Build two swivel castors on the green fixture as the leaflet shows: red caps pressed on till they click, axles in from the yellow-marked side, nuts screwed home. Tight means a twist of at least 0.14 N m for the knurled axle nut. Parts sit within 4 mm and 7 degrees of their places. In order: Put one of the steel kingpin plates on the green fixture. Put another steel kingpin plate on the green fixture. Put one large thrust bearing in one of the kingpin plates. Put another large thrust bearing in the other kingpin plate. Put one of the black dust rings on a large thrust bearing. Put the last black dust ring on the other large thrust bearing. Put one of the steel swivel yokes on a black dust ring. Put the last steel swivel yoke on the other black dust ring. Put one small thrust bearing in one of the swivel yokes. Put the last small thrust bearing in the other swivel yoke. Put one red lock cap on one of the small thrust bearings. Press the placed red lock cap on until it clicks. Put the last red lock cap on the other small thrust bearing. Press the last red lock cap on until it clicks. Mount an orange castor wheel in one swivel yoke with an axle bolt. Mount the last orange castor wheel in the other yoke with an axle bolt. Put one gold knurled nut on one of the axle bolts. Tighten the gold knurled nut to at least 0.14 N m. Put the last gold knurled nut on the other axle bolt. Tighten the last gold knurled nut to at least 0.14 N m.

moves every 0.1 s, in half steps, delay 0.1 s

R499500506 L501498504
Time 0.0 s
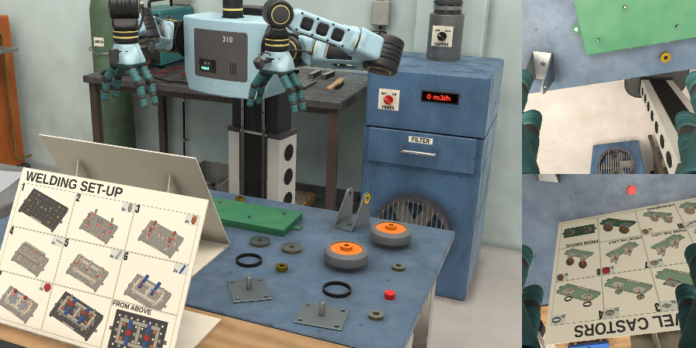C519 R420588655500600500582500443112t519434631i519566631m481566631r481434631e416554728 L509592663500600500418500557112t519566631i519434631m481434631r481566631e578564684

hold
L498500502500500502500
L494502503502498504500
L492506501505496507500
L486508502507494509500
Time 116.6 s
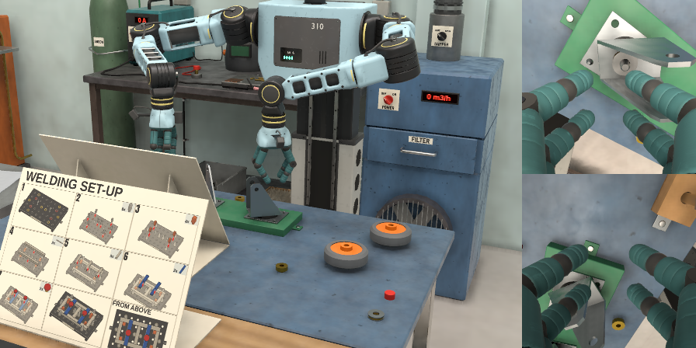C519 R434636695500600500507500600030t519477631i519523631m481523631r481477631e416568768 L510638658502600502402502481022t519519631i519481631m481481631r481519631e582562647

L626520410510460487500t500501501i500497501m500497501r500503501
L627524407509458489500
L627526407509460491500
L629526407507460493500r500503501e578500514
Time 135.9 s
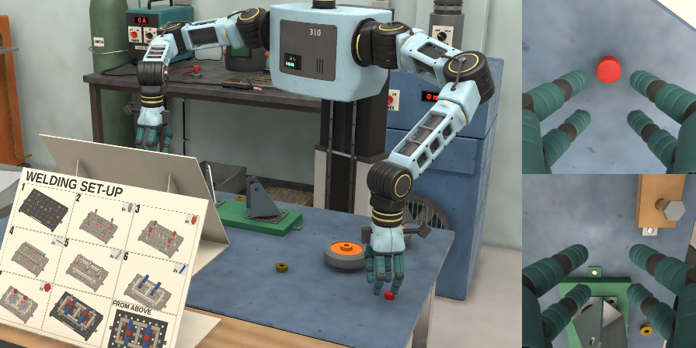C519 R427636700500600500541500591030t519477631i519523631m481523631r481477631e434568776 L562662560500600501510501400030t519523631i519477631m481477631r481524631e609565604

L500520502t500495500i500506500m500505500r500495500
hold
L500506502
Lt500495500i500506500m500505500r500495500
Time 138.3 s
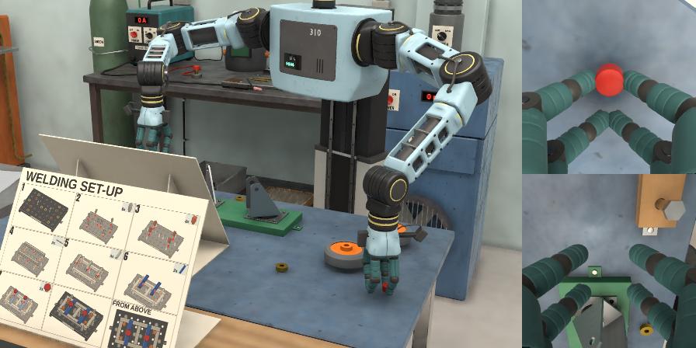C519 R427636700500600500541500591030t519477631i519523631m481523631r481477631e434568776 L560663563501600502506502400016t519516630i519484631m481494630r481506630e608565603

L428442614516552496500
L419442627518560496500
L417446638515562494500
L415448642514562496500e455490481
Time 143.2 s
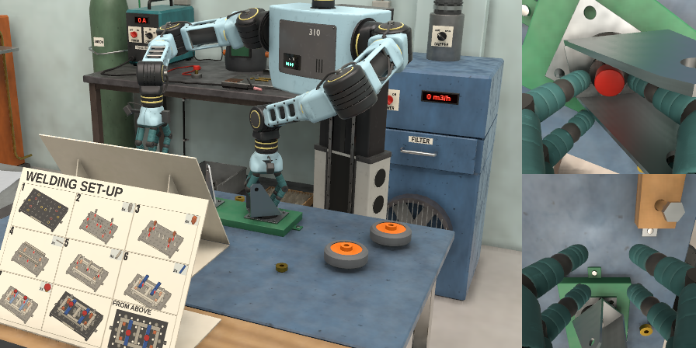C519 R426636701500600500541500591030t519477631i519523631m481523631r481477631e434568776 L504656662500600500401500489027t519521631i519479631m481480631r481520630e548573607

L502492500r500501500
L502486502e496486499
L504478501t500496500i500504500m500504500r500497500
L504478501
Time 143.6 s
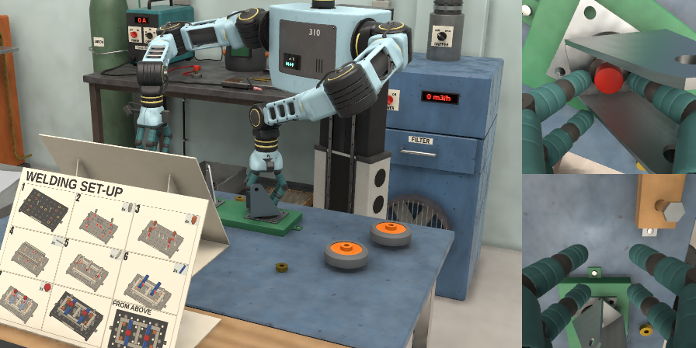C519 R426636701500600500541500591030t519477631i519523631m481523631r481477631e434568776 L503655662500600500401500489026t519521631i519479631m481479631r481521630e548572607

L504482499i500504500
L502488500t500496500i500504500m500504500r500496500
L502494500t500496500i500504500m500504500
Li500504500r500497500
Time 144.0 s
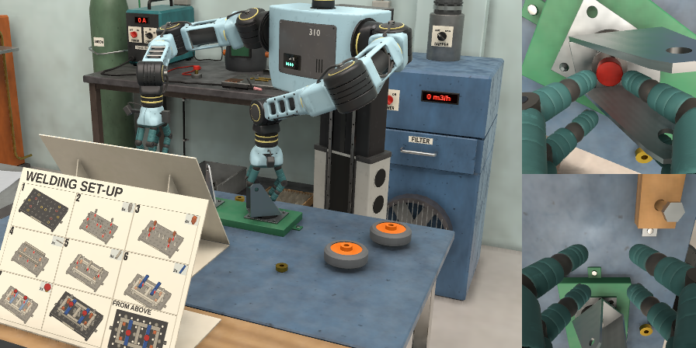C519 R426636701500600500541500591030t519477631i519523631m481523631r481477631e434568776 L504652662500600500401500489017t519516631i519484631m481484631r481517630e548570607

Lt500496500i500504500m500504500r500497500
L502502500t500496500i500504500m500504500r500497500
L502504500i500504501r500497501
L502508502t500496500i500504500m500504500r500497500
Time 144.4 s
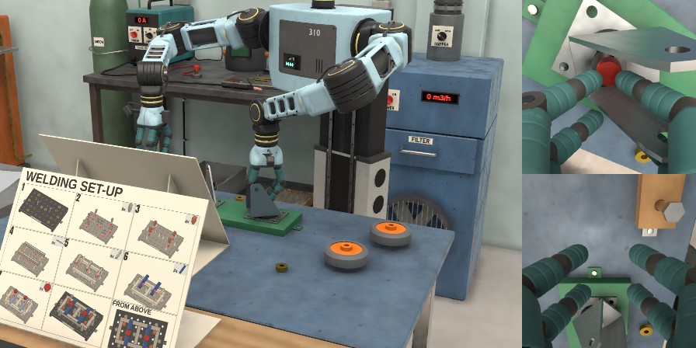C519 R426636701500600500541500591030t519477631i519523631m481523631r481477631e434568776 L504652662500600500401500489007t519512631i519488631m481488631r481513630e548570607

L502512502t500496500i500505500m500504500r500496500
L504514499i500505500r500495500
L504516499t500501500i500501499m500504500
L504518499i500501499m500504500r500496500
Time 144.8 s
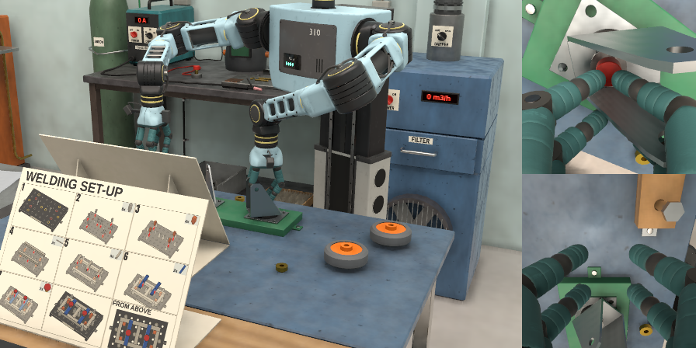C519 R426636701500600500541500591030t519477631i519523631m481523631r481477631e434568776 L504653663500600499401500489004t519510631i519490632m481492631r481509631e548570607

L502520500r500496500
Lt500495499i500508498m500505498r500494498
Lt500493498i500512496m500508495r500491495
Lt500492498i500513496m500509495r500490495
Lt500492497i500515495m500510494r500490494
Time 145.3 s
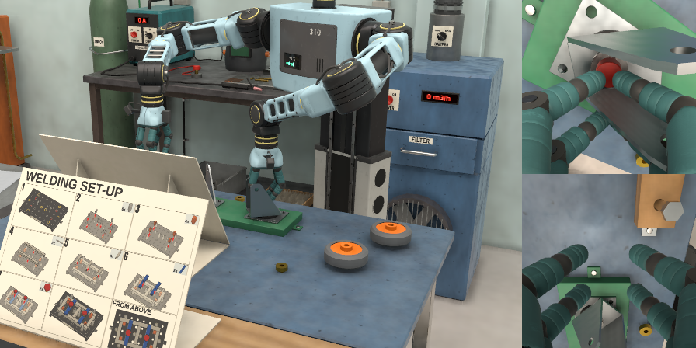C519 R426636701500600500541500591030t519477631i519523631m481523631r481477631e434568775 L504653663500600499401500489004t519510630i519490630m481494630r481506631e547570607

Lt500491496i500516494m500511494r500489494
Lt500490496i500517493m500512493r500488493
R503502492 L504514499t500491497i500515494m500510495r500489495
R505508477500500498500 L502512500t500496499i500508497m500503498r500497498
R510518454 L502504500t500502501i500499500m500494501r500506501
R517530429499502496500 L502496500502500500500t500504501i500496501m500491501r500508501
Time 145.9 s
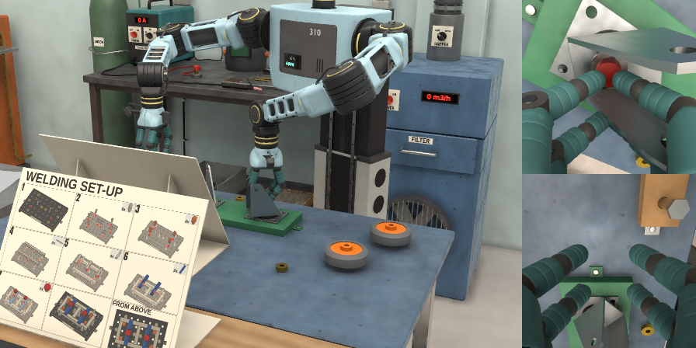C519 R427637699501600500541500591030t519477631i519523631m481523631r481477631e434569774 L504653663500600498401500489004t519510630i519490630m481494630r481506630e547570607

R526540406498502496500 L502478502t500505501i500495501
R534546387498502496500 L502454502t500506501i500495501r500505501
R541550376 L504432499500496500500t500503500
R546550369 L505418495500492498500t500501500i500499500
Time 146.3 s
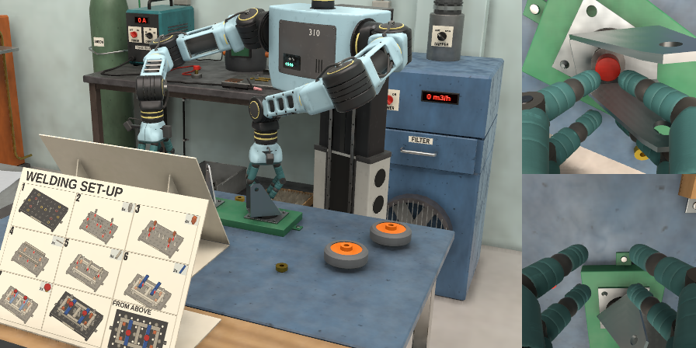C519 R430644683504600500542499591030t519477631i519523631m481523631r481476631e431576761 L503649663500600499401500489014t519515631i519485631m481486631r481514631e547569607

R546546371499500504500 L506416485499482496500t500511500i500489500m500488500r500512500
R545540379499500506500 L507422473499470494500t500522500i500477500m500476500r500524500
R542532400499500506500 L509436461499454490500t500533500i500466500m500466500r500534500
R533524423499500506500 L512452450498440488500t500537500i500461500m500461500r500539500
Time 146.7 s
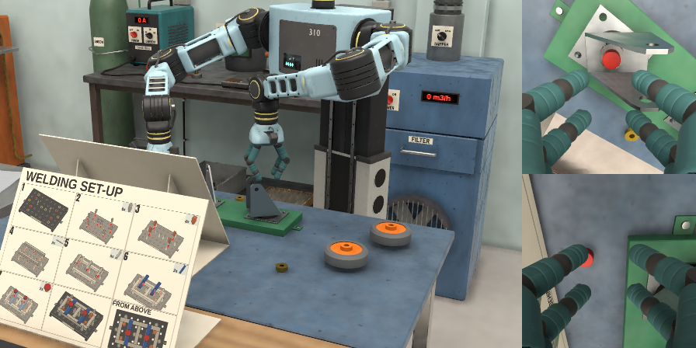C519 R438652662503600500542499591030t519477631i519523631m481523631r481476631e434584740 L504636660502600499403502477041t519530632i519472632m481472631r481527632e550563604

R522514451 L515466446500430484500t500528500i500467499m500467500r500533499
R513506474499498504500 L517478443502426482500t500519499e540486483
L521488445504424481500
L523498447505422479500
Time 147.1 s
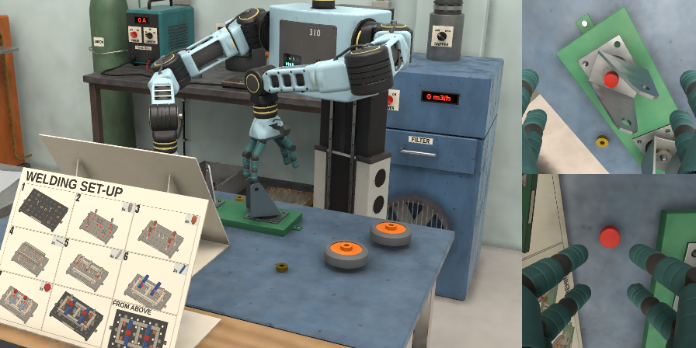C519 R441654654501600500542499591030t519477631i519523631m481523631r481476631e437586730 L506630652510600501416509446108t519562632i519438632m481438632r481561632e557560601

L526504448507422479500
L528510450509422477500
L532516452509424475500
L532518452511424472500
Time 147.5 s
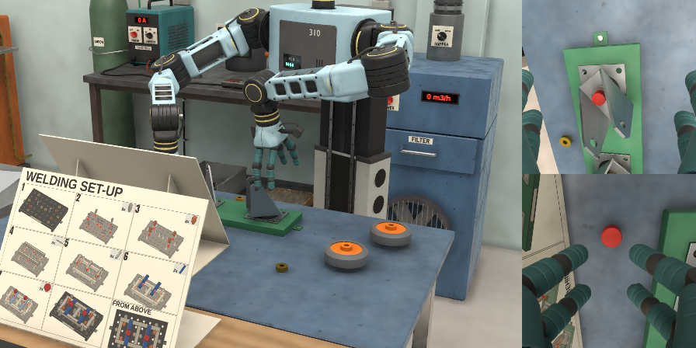C519 R441654654500600500541500591030t519477631i519523631m481523631r481476631e437586729 L511631642519597514455522413112t519566631i519435631m481434631r481565631e565560599

L534520453512424470500
L534518453514424468500
L534518453514424466500
L534518453516424464500
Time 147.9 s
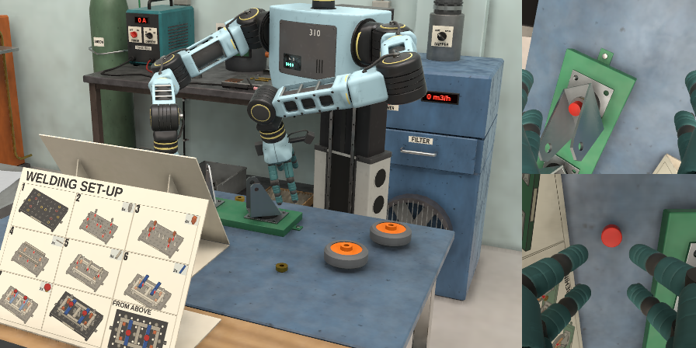C519 R441654654500600500541500591030t519477631i519523631m481523631r481476631e437586729 L517634634526591532501532405112t519566631i519434631m481434631r481565631e573563598

L536518453516424464500
L536516453516424464500
L538516451515424462500
L538516453515426462500
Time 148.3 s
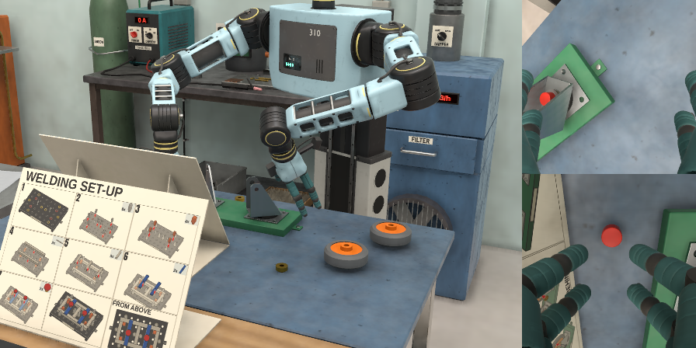C519 R441654654500600500541500591030t519477631i519523631m481523631r481476631e437586729 L522637627525582552548536420112t519566631i519434631m481434631r481565631e580566598

L538518453516426464500e531510502
L539520455516428464500e535506504
L539520455516428466500
L539522455516428466500
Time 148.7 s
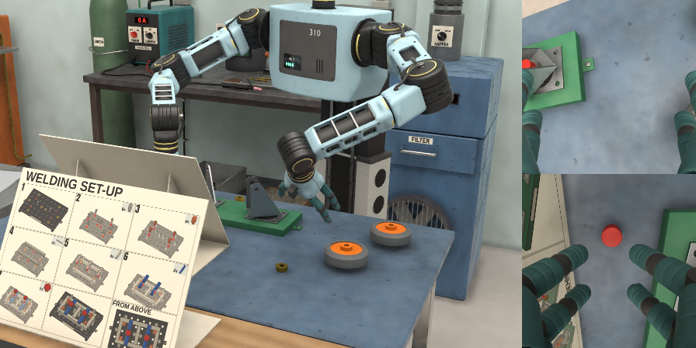C519 R441654654500600500541500591030t519477631i519523631m481523631r481476631e437586729 L529640619516571569583527452112t519566631i519434631m481434631r481565631e586567598

L538520453516428468500
L540520453516428470500
L539518455517432474500
L535516459515438476500
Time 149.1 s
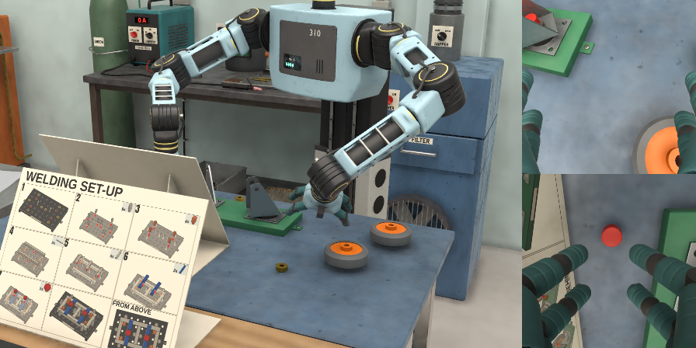C519 R441654654500600500541500591030t519477631i519523631m481523631r481476631e437586729 L534642612500563577598515488112t519566631i519434631m481434631r481565631e593569599

L530514466514448480500
R500500502 L523508475510460485500
L514506484507474491500
L507502493
